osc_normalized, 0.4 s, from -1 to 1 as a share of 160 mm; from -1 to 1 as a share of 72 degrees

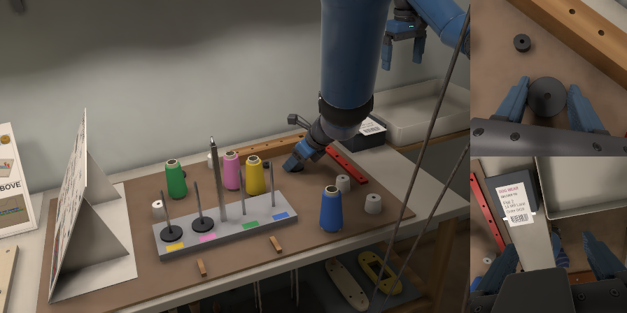R 577 -251 272, 0 0 -100, 0 -100 0, 94. L 577 98 28, 54 29 -79, 48 -88 1, 54. Base. Camera -410 529 694, 84 -21 -51, -30 -95 -10

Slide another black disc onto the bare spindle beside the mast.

[0.000, 0.000, 0.000, 0.000, 0.000, 0.000, -1.00, -0.139, 0.177, 0.434, 0.005, 0.002, 0.019, 0.06, 0.000, 0.000, 0.000]
